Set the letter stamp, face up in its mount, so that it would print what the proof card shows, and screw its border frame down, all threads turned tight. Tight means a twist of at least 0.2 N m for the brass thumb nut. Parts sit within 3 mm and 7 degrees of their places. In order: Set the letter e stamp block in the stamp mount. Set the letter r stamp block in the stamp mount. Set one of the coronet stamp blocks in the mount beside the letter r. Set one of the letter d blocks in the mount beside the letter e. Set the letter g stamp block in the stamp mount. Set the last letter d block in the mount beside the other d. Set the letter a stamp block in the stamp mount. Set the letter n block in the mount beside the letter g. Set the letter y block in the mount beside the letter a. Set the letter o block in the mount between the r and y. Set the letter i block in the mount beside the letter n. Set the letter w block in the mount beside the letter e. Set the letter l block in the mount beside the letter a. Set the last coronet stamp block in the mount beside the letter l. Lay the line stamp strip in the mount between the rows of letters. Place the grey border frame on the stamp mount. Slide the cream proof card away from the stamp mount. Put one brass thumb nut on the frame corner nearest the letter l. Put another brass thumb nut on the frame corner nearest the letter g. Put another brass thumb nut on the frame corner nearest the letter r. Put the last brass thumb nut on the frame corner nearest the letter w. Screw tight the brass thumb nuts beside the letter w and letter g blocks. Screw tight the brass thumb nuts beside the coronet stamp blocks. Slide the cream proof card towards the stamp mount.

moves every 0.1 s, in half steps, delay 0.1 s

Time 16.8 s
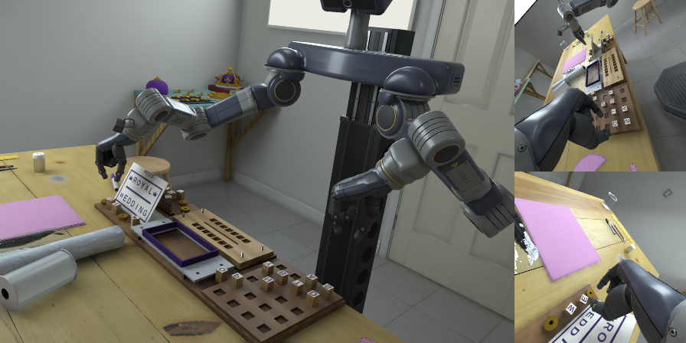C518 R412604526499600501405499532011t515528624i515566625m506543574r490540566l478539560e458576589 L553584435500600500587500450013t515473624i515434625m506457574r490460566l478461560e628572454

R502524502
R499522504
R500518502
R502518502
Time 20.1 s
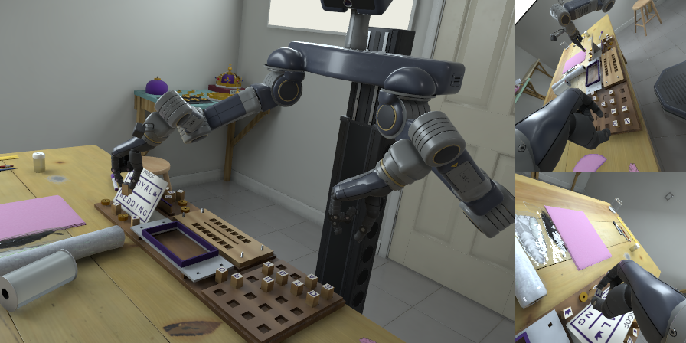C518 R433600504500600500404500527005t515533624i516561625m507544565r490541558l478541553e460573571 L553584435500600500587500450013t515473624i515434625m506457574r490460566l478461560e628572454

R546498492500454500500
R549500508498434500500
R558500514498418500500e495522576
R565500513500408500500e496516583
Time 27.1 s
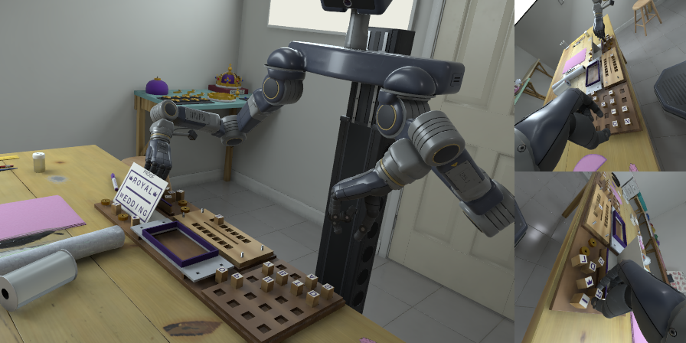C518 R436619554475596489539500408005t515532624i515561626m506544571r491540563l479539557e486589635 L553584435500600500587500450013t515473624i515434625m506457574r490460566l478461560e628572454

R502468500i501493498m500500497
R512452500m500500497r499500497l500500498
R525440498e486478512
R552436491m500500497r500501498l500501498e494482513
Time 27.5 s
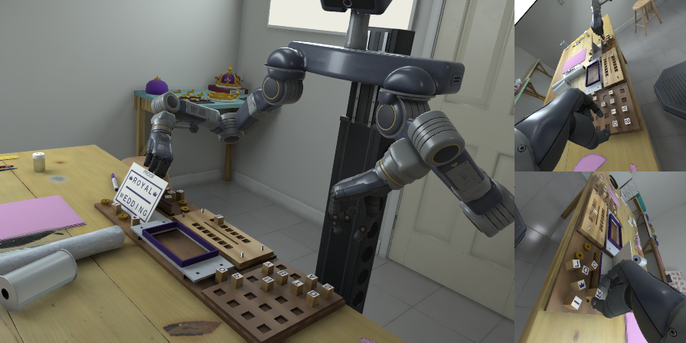C518 R438609553475596489539500408005t515532624i516561625m506544568r490540560l479539555e484586636 L553584435500600500587500450013t515473624i515434625m506457574r490460566l478461560e628572454

R572440482500498500500e497488508
R568456461500494500500e483490493
R555476438500490500500m500500498r499501499l500501499e462490473
R550490419500484500500e451492457
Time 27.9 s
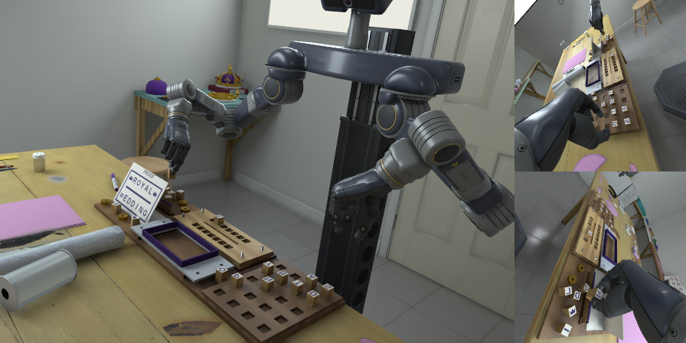C518 R452600545475596488543500410005t515532624i516561625m506544565r490541559l479540553e480583635 L553584435500600500587500450013t515473624i515434625m506457574r490460566l478461560e628572454

R552496411498482500500e448492446
R556498410498482500500r500501499l500501499
R556500410500482500500
R556506410500482500500
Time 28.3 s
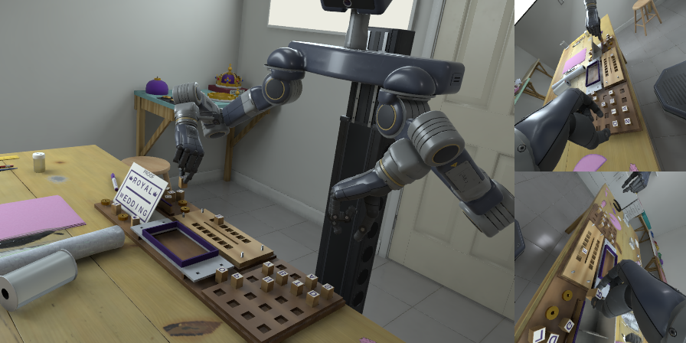C518 R464600525477596485555501416005t515532624i516561625m507544564r490542558l478541552e468581621 L553584435500600500587500450013t515473624i515434625m506457574r490460566l478461560e628572454

R554512410498484500500e463494423
R551522413498484500500e472498424
R546534421498484500500e484504428
R534542443498488500500
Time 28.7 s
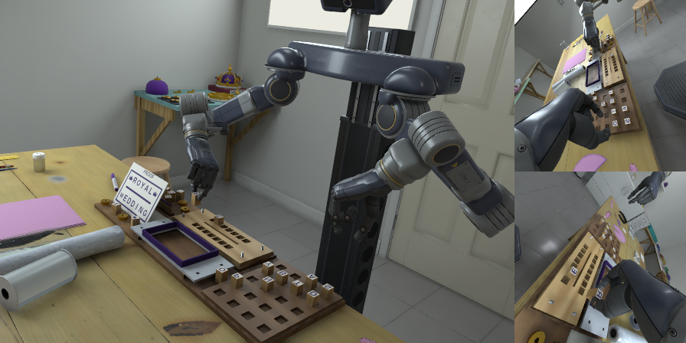C518 R475605505479596483565500424005t515532624i516561625m507544564r490542557l478541552e462581604 L553584435500600500587500450013t515473624i515434625m506457574r490460566l478461560e628572454

R519542471
R508536491498498502500
R502528500
R500514502
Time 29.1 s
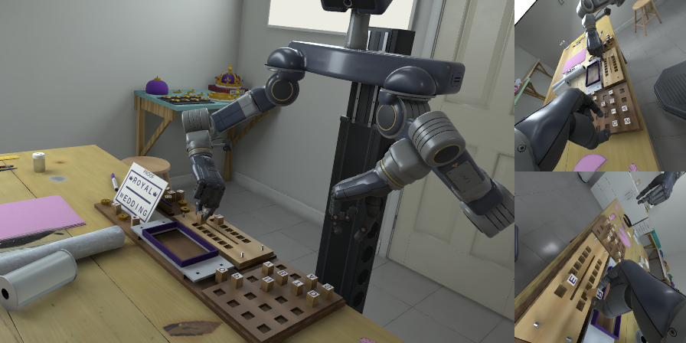C518 R478613501479596482567500426005t515532624i516561625m507544564r490542557l478541552e464584601 L553584435500600500587500450013t515473624i515434625m506457574r490460566l478461560e628572454

hold
hold
R501504504498500498500
R501508504496502497500
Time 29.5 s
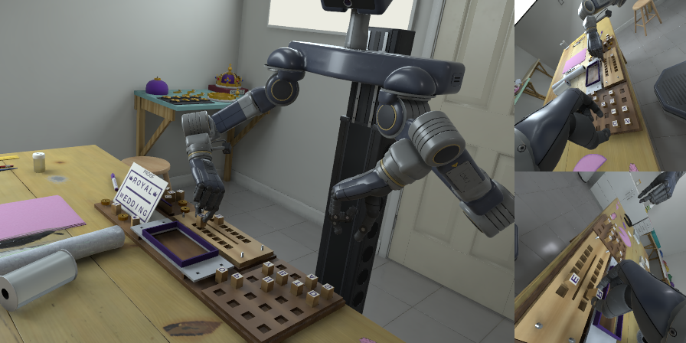C518 R478614501480596481567499426005t515532624i516561625m507544564r490542557l478541552e465585602 L553584435500600500587500450013t515473624i515434625m506457574r490460566l478461560e628572454

R501510504496502499500
R502510502
R500508502
R500508502
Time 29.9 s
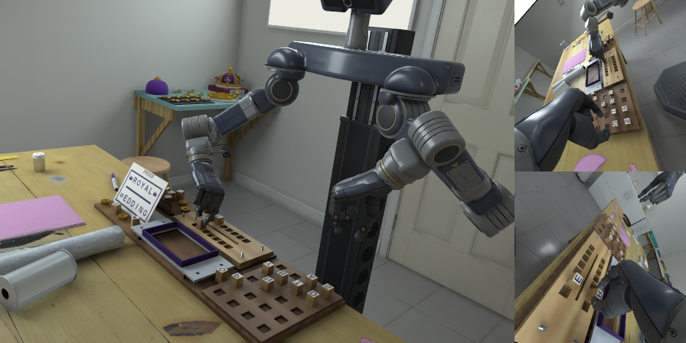C518 R478616501480596480566498425005t515532624i516561625m507544564r490542557l478541552e466587603 L553584435500600500587500450013t515473624i515434625m506457574r490460566l478461560e628572454

R500506502
R502504502
hold
hold
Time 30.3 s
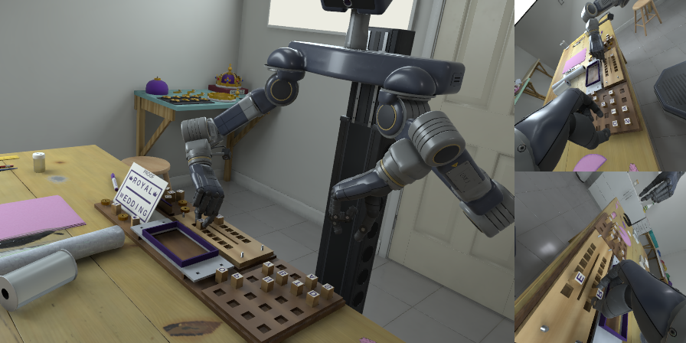C518 R478617501480596480566498425005t515532624i516561625m507544564r490542557l478541552e467588603 L553584435500600500587500450013t515473624i515434625m506457574r490460566l478461560e628572454

hold
R500500502t500504499i500497499
Rt500499500i500501500
Rt500498500i500502500
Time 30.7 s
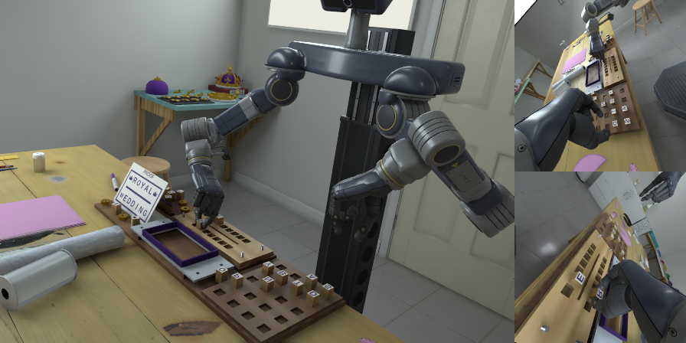C518 R478617501480596480566498425006t515532624i515562625m507544564r490542557l478541552e467588603 L553584435500600500587500450013t515473624i515434625m506457574r490460566l478461560e628572454

R502496500t500497500i500502500
R502486500t500496500i500503500
R499476504
R491472517502496498500i499503500m500499503r500499502l500499502
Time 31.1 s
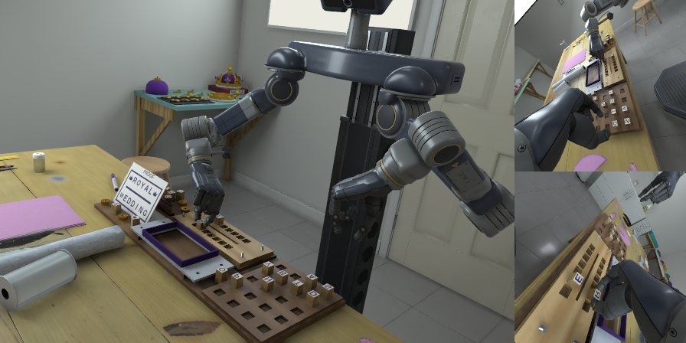C518 R478615501480596480566498425011t515528624i516565626m507544564r490542557l478541552e466587603 L553584435500600500587500450013t515473624i515434625m506457574r490460566l478461560e628572454

R480474533503490496500m500499505r500499504
R464484557505484495500i500501500l501497504e492480533
R450494577509478493500l501498503
R446498588512474492500m500500502r500500502l501499503
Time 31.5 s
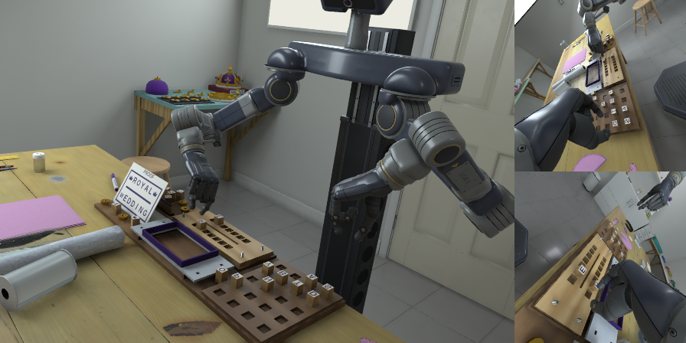C518 R471611512485597482574499433013t515527624i515567626m507543569r490541561l479539556e465583609 L553584435500600500587500450013t515473624i515434625m506457574r490460566l478461560e628572454

R446500590512472492500m500500502r500500502
R444500588514472492500m500500502r500500502l500500502e493474527
R444500588514472492500m500500502r500500502l500500502e488466522
R444500590513472494500m500500502r500500502e487466518
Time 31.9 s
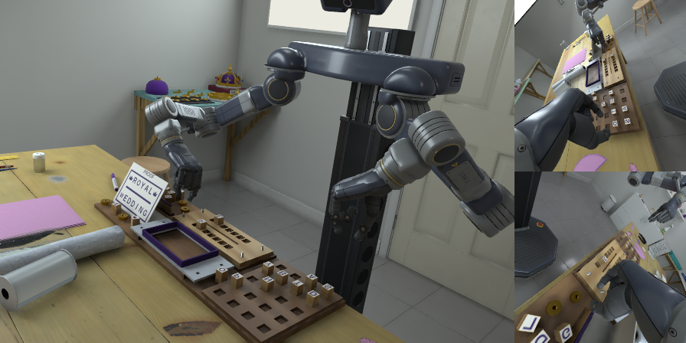C518 R459611532494599488587499450012t515527624i515567626m507543571r490541564l479539558e464578616 L553584435500600500587500450013t515473624i515434625m506457574r490460566l478461560e628572454

R444500588513472494500m500500502r500500502e487468514
R447498586515472496500m500500502l500500501e482454513
R449500583515474496500r500499501e475432516
R463502563511482498500m499501501e479436515
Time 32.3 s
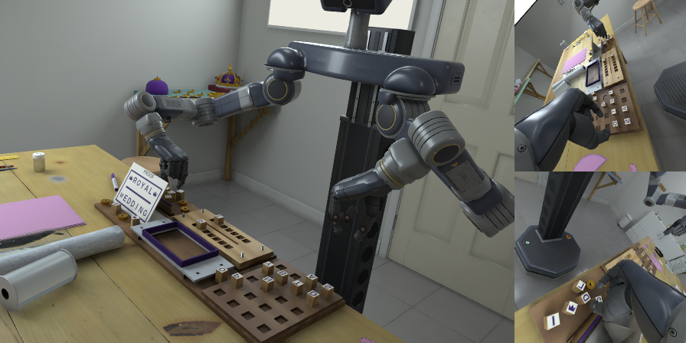C518 R446611552500600498595499470012t515527624i515567626m507543573r490540566l479539560e460568621 L553584435500600500587500450013t515473624i515434625m506457574r490460566l478461560e628572454

R477504539506490499500e489464506
R491506519504494501500
R497506506m500500501
R500504500
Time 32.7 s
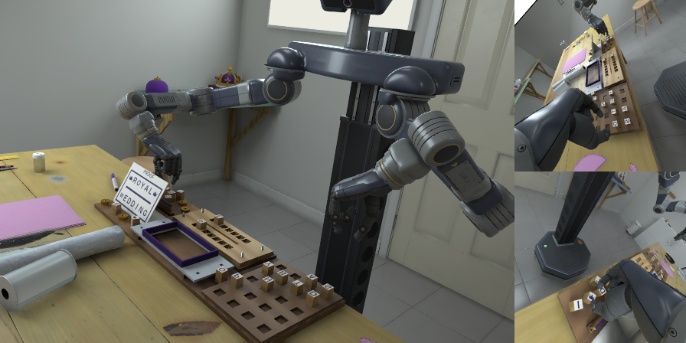C518 R444612556500600500597500474013t515527624i515567626m506544574r490540566l479539560e459563622 L553584435500600500587500450013t515473624i515434625m506457574r490460566l478461560e628572454

R502502500
hold
hold
R500508502
R500516502
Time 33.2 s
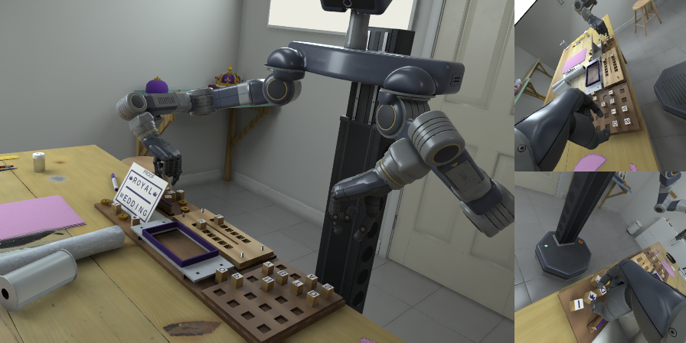C518 R444613556500600500597500474013t515527624i515567626m506543574r490540566l479539560e459564622 L553584435500600500587500450013t515473624i515434625m506457574r490460566l478461560e628572454

R500522500
R502524500t500504500i500495500
R502520502t500505500i500494500
R502512502t500505500i500494500
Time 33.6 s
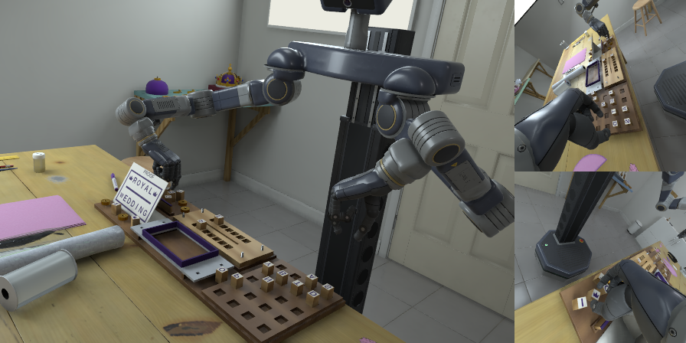C518 R444618556500600500597500474010t515529624i516565626m506543574r490540566l479539560e460566621 L553584435500600500587500450013t515473624i515434625m506457574r490460566l478461560e628572454

R502506500t500502499i500497499
Rt501506498i501494498m500500498r500500498l500501499
Rt501507498i501493498m500500497r500500497l501500497
R500496502
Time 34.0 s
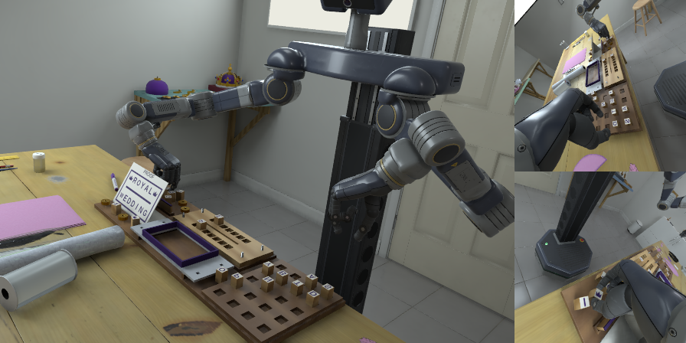C518 R444619556500600500597500474006t515531624i516561625m506544574r490540565l478539559e460567621 L553584435500600500587500450013t515473624i515434625m506457574r490460566l478461560e628572454

R500486502m500500497r500500497l501501497
R502472502m500500497r500500497l501500497
R504458501m500500497e491474503
R505452497500504500500m500500497r500500497l500500498e489464504
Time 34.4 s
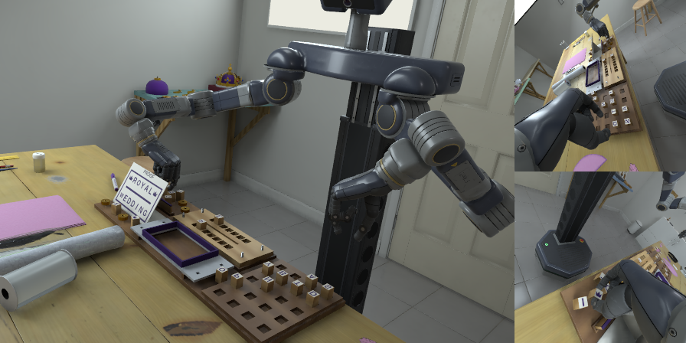C518 R444615556500600500596500474005t515532624i516560625m506544570r490540561l479539555e459564622 L553584435500600500587500450013t515473624i515434625m506457574r490460566l478461560e628572454

R513460486500520500500e496466513
R525470474500536500500m500500497r500501498l500501499e505486519
R538484456500558500500e518510527
R551496442498576500500e529536531
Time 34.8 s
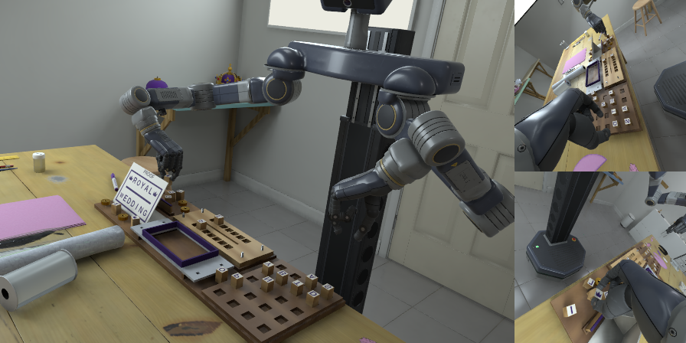C518 R448607551499600501589501455005t515532624i516560625m506544567r491540559l479540553e460560626 L553584435500600500587500450013t515473624i515434625m506457574r490460566l478461560e628572454

R556498433498588500500m500501498r499501499l500501499e533540532
R559498429498592500500e528528527
R556498433498588500500e517512519
R551500440498580502500r500501499e506506503
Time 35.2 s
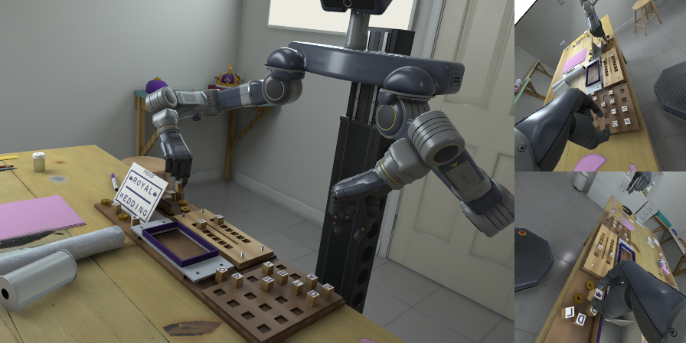C518 R460607536500600501544501410006t515532624i516561625m506545565r490541558l478541553e466566632 L553584435500600500587500450013t515473624i515434625m506457574r490460566l478461560e628572454

R551500442498576502500e506540479
R551500440498574502500e511586445
R549498439498576502500e520614410
R550498435500582502500e519608375
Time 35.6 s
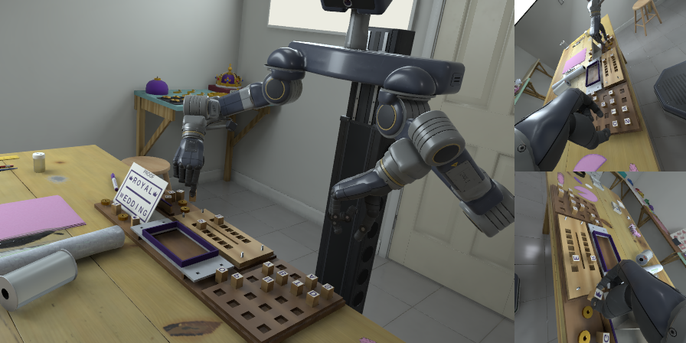C518 R470608523500600501488501401006t515532624i516561625m506545564r490542557l479541552e468581621 L553584435500600500587500450013t515473624i515434625m506457574r490460566l478461560e628572454

R546498433500586500500e504570357
R517500436498576502500
R485506443500562502500
R478516462500540502500
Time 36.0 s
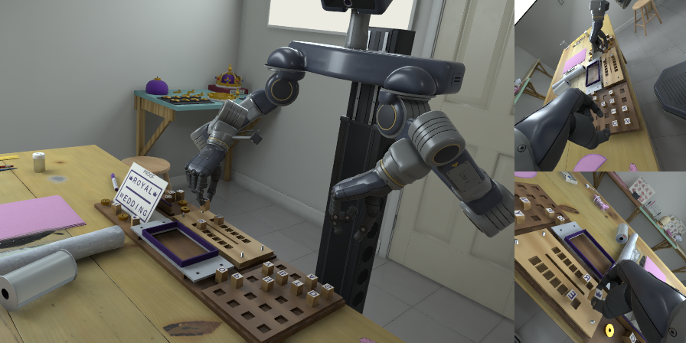C518 R476608509500600500436500423006t515532624i516561625m506545564r490542557l479541552e468590594 L553584435500600500587500450013t515473624i515434625m506457574r490460566l478461560e628572454

R487524482500518502500
R497524495500506500500
R500520500
R500512502
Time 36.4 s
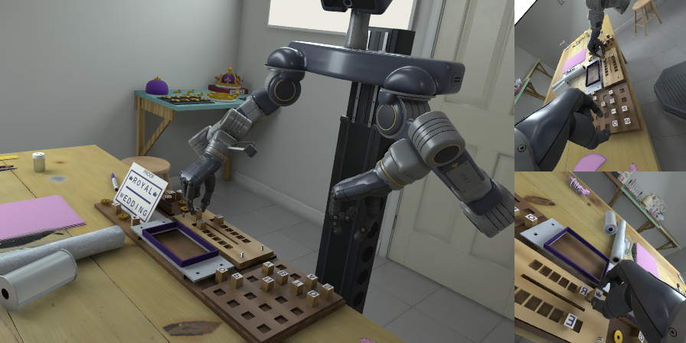C518 R474612505500600500426500433006t515532624i516561625m506545564r490542557l479541552e470592591 L553584435500600500587500450013t515473624i515434625m506457574r490460566l478461560e628572454

hold
hold
hold
R502504502497502504500
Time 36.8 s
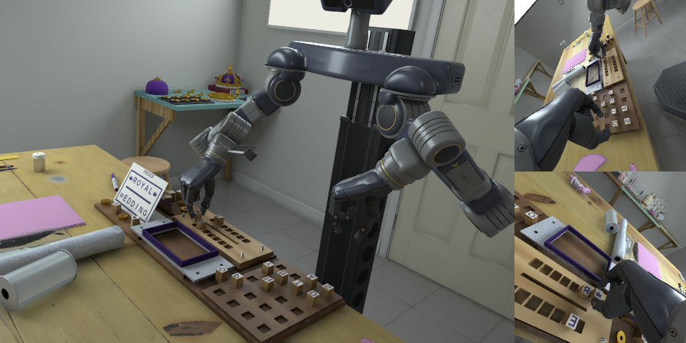C518 R474613505500600500426500433006t515532624i516561625m506545564r490542557l479541552e470592592 L553584435500600500587500450013t515473624i515434625m506457574r490460566l478461560e628572454

R502508502495504507500
R500508502
R500508502
R500510502e499500506
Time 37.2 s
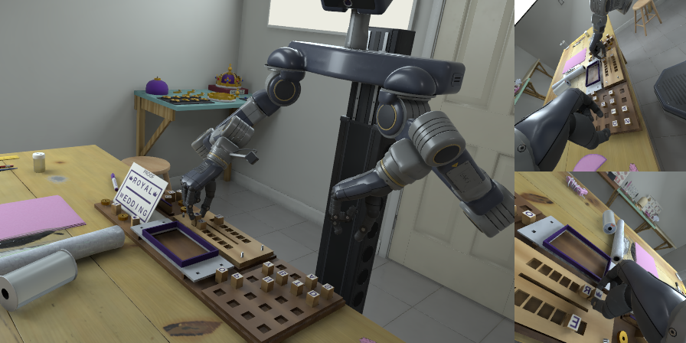C518 R474616505497600498425496434006t515532624i516561625m506545564r490542557l479541552e471594593 L553584435500600500587500450013t515473624i515434625m506457574r490460566l478461560e628572454

R500510502e499500506
R500506502e499502504
R502502502e502502502
Re500500502
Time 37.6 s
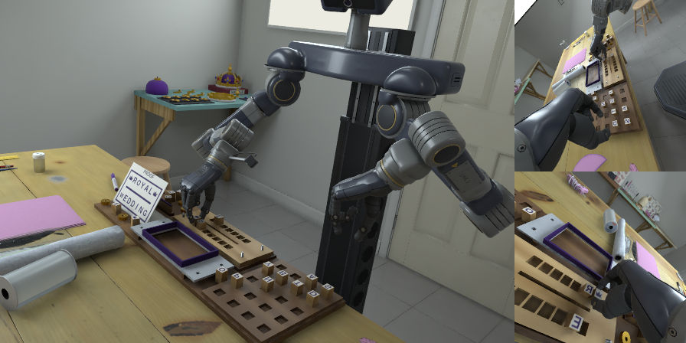C518 R474617505497600498425496434006t515532624i516561625m506545564r490542557l479541552e471594594 L553584435500600500587500450013t515473624i515434625m506457574r490460566l478461560e628572454

hold
hold
R500500502t500503499i500497499
Rt499500500i500499500
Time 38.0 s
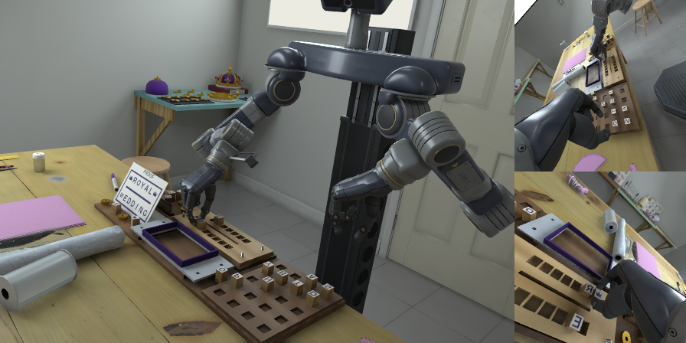C518 R474617505497600498425496434006t515531624i516561625m506545564r490542557l479541552e471594594 L553584435500600500587500450013t515473624i515434625m506457574r490460566l478461560e628572454

Rt500498500i500502500
R502496502t500497500i500503500
R502482502t501497500i500504500
R499466506498498500500m500500501
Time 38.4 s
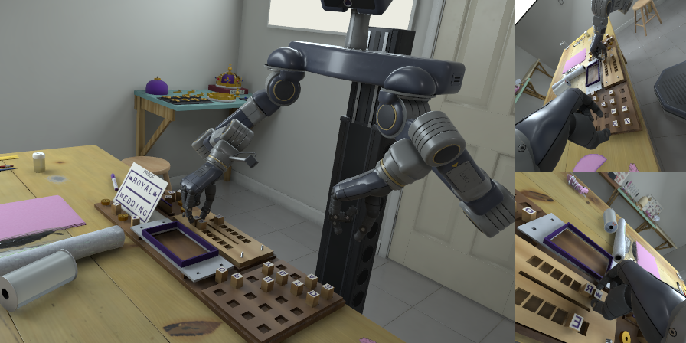C518 R474616505497600498425496434011t515528624i516563625m506545564r490542557l479541552e471593593 L553584435500600500587500450013t515473624i515434625m506457574r490460566l478461560e628572454

R492454523500482500500t500499500i499503500m500499505r500498503l500500502
R484448544500464500500m500500504r500497504l500499503
R474456569502442498500m500499506r500499506e492472606
R467470588502424498500m500500505l500499502e507466635
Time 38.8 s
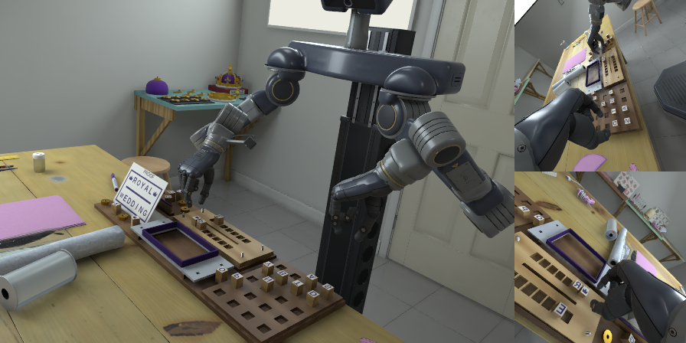C518 R469605516498600498451498413013t515528624i515567626m506544570r490540562l478540555e469589606 L553584435500600500587500450013t515473624i515434625m506457574r490460566l478461560e628572454

R465484596502418498500m500499504r500501503l500500502e526468632
R466494594502418498500m500500502r500500502
R464504591502418498500m500500502r500500502l500500502e524460583
R464510591502418498500e514462559
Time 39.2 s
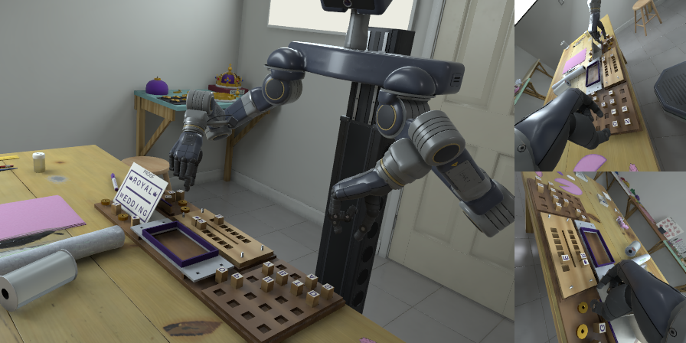C518 R463604533499600499503499400012t515527624i515567626m507543573r490540565l478540557e474581630 L553584435500600500587500450013t515473624i515434625m506457574r490460566l478461560e628572454

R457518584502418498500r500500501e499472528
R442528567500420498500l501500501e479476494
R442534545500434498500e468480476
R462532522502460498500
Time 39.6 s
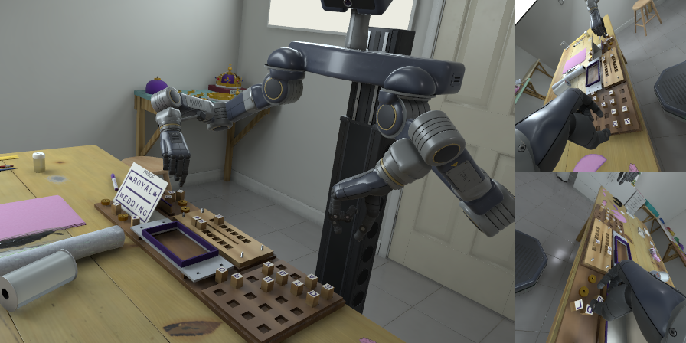C518 R452610548500600499556499417012t515527624i515567626m507543574r490540566l479540558e472576632 L553584435500600500587500450013t515473624i515434625m506457574r490460566l478461560e628572454

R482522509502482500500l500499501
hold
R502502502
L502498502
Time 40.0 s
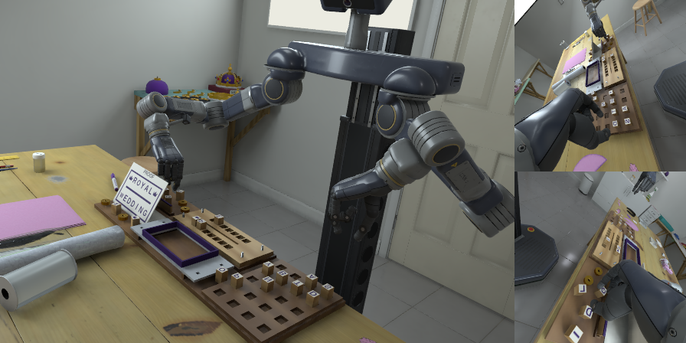C518 R449613549500600500562500422012t515527624i515567626m507543574r490540566l478539559e470576630 L553584435500600500587500450013t515473624i515434625m506457574r490460566l478461560e628572454

hold
hold
R485494516
R473490528
R473494526500502500500
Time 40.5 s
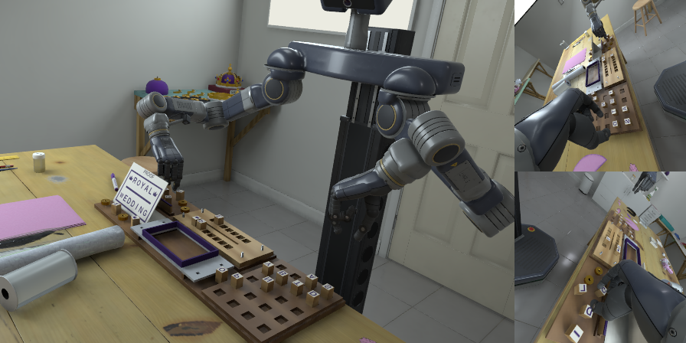C518 R447612551500600500562500422012t515527624i515567626m507543574r490540566l478539559e470575631 L553584435500600500587500450013t515473624i515434625m506457574r490460566l478461560e628572454

R482500519
R490504510
R497506504
hold
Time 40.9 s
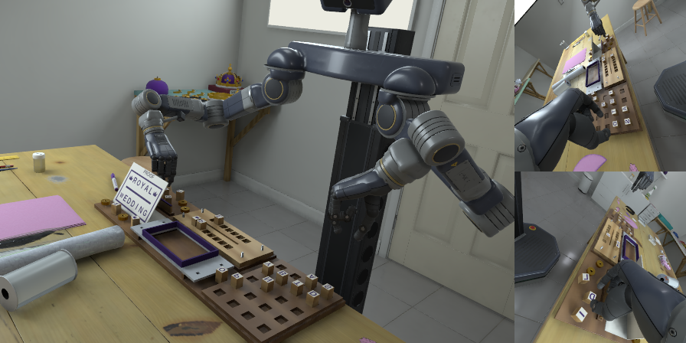C518 R443612554500600500561500421012t515527624i515567626m507543574r490540566l478539559e470575631 L553584435500600500587500450013t515473624i515434625m506457574r490460566l478461560e628572454

R502500500
hold
hold
R502508500
R502518500
